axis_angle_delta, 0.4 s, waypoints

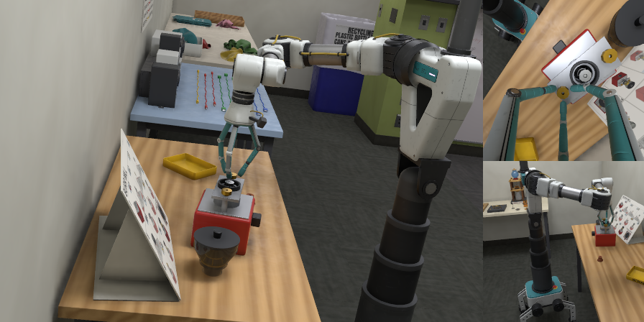R 502 -131 178, 0 0 -100, 100 1 0, 34, tips 0 -24 199, 20 11 199, -21 11 199. Base. Camera 923 1397 772, -26 -91 -33, -96 23 14

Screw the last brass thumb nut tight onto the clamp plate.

position: 0.0 0.1 0.1; rotation: 0.00 0.00 1.00 67.1; gripper: 3.5; thumb: 0.0 0.0 0.0; index: -0.1 0.0 0.0; middle: 0.0 0.0 0.0
base: 0.0 0.0 0.0
